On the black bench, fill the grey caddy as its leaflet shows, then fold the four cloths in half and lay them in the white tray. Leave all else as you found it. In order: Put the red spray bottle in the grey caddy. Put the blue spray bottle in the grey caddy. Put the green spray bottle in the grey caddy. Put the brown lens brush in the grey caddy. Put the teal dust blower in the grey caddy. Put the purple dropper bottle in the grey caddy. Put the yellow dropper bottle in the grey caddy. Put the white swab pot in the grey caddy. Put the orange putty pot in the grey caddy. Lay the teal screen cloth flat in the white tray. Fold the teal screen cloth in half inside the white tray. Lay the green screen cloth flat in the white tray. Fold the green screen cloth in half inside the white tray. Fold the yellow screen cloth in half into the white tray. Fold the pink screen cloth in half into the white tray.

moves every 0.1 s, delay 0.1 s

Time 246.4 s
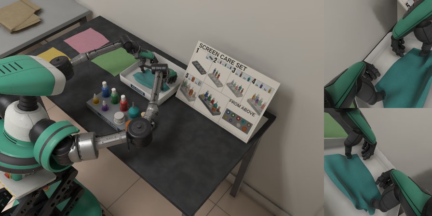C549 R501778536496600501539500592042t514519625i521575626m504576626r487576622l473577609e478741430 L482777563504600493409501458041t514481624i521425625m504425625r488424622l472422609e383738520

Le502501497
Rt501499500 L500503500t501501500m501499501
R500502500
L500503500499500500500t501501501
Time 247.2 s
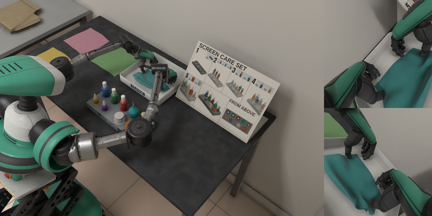C549 R501778536496600501539500592040t515520625i521574626m504575625r487573622l473575609e478741430 L482777563503600493409500458041t515481624i521425625m504425625r488426622l472424609e384738518

R499502498499500500500t502520495i499489498m501494499r500496500l500497500 L498503499t502480496i500510498m500506499l500503500e493503510
Rt501518495i500490498m501493499r500497500l500497500 L498503499t501486496i500508498m500507499r500503500l500503500e495503509
R500501498i500493498m500494499r500496500l500496500 L498502499t501489497i500507499m500507500r500504500l500504500e492502509
R499501497t500506498i500495499m500495499r500496500l500495500 L497502499t500493498i500506499m500506500r500504500l500505500e492502509
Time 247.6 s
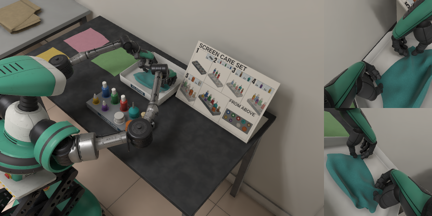C549 R501779535496600500538502592012t516539620i521563624m504569624r487568622l472570609e478741429 L481778562502600493409499458015t517463621i521435624m504430624r488431622l472429609e381739523

Rt500501501i500498500m500497500r500496500l500495500 L497501499t500495499i500505499m500505500r500504500l500504500
R498500498t500501500i500497500m500497500r500497500 L497501498t499500501i500502500r500504500l500504500
R499500498m500497500r500497500l500497500 L497501499r500504500l500504500
R499500498t500504499i500496500m500497500r500497500 L497501500t500497499i500503500m500503500r500504500l500504500
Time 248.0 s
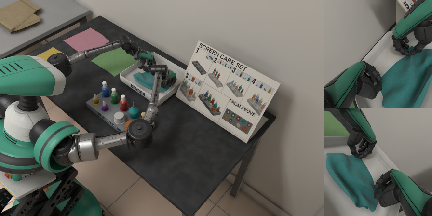C549 R500779534496600500539502592003t516543620i521559623m504564623r487563622l472565609e478741428 L481778562502600493409499458003t517457620i521442623m504437623r488437622l472434609e379739526

R499500498r500497500l500498500 L497501499
R499500498t500503500l500498500 Lt500498500r500502500l501502500
Rt500500501i500498500m500499501r500497500l500497500 Lt500502502i500500501m500501501r500502500l501502500
Rt500497502i500499500 Lt499505502i500499501m500500501r500502500
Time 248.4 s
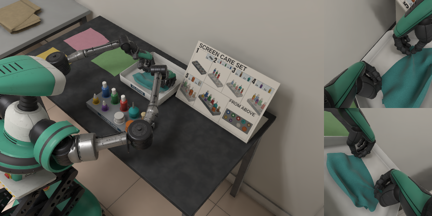C549 R500779533496600500539502592000t516544620i521558624m504561623r487560622l472562609e479741427 L479778562502600493409499458000t516456620i521443623m504440623r488441622l472439609e377739529

Rt499495502i500500501r500498500l500498500 Lt499505502r500502500l500502500
Rt499495502r500498500l500498500 Lt499505502i500498501m500500501r500502500l500502500
Rt499496502i500502501m500500501 Lt500504502
Rt500497501r500498500l500498500 Lt500504501i500498501m500499501
Lm500500501r500501500l500501500
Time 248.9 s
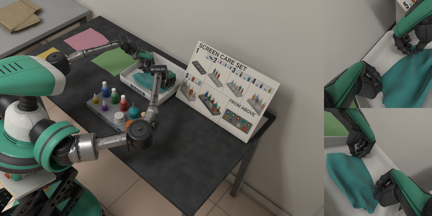C549 R500779533496600500539502592005t515538623i521557625m504560625r487556622l472558609e479741427 L479778562502600493409499458007t515463623i521442624m504440624r488444622l473442609e377739529

Ri500501500
Rr500499500 Lt500501501
Rt500498501r500501500 L500500500t500502501m500499501r500499500l500499500
R500501499t500497501i500501501r500505500l500505500 L500497500t500502501i500497501m500498501r500496500l500496500
Rt500500501i500501500r500500499l501500500 L500495500t500505501i500495501m500496501r500492500l500492500
R500501498t500505499i500498500m500498500r500498500 L500493500t500502500i500498500m500499500r500495500l500495500
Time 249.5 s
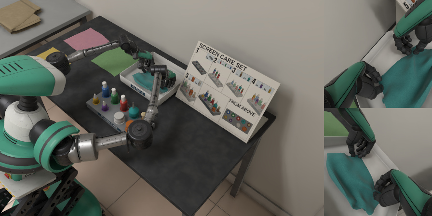C549 R500778533496600500538502592007t515537623i521558625m504560625r487557622l472558609e479741427 L479778562502600492409498458011t515466624i521440625m504440625r488443622l473441609e377739529

Rt501512496i500494498m500496499l500497500 L501494500t500507500i500494500m500495500r500492500l500492500
R499502499t502517493i500491497m500495498r500498500l500498500 L502496500501499500500t500501500i500499500m499500500r500499500l500499500
R499501499t502515494i500492497m500495498l500498500 L502498499502499500500t500505500i500495500m500495500r500495500l500495500
Rr500499500 L502498500502498500500t500501500i500499500m500498500r500499500l500499500
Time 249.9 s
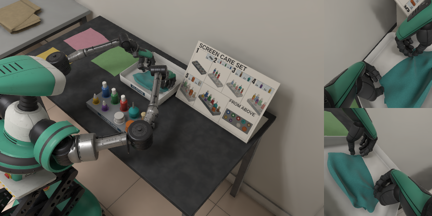C549 R500779533496600500539502592000t516542622i521556624m504558624r487555622l472557609e479741427 L480775562502600492409498458020t515471624i521436625m504436625r488435622l473433609e378738527

Ri499491497 L502499501502498500500t500506500i500494500m500494500r500494500l500494500
Rr500499500 L503499501502498500500t500510500i500490500m500490500r500490500l500490500
Rt501514494m500497499r500499500l500499500
Rr500499500
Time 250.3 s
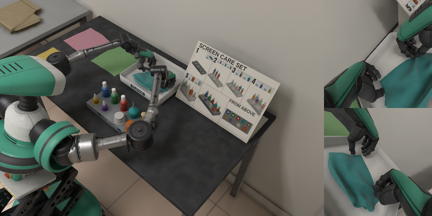C549 R500779532496600500539502592000t516544622i521557625m504556624r487554622l473555609e479741427 L481775562502600496410500455033t515477624i521429626m504429625r488429622l472427609e379738526

Ri499490496
hold
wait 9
R500499500
R500496500
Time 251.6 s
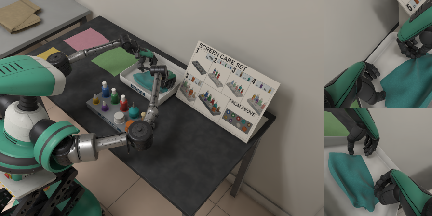C549 R500779532496600500538502592000t515544622i521557625m504555624r487553622l472555609e479741427 L481775562502600496411500455044t515482624i521424625m504424625r488423622l472421609e379737525

R500493500
R500491500
R499490500
R499491500
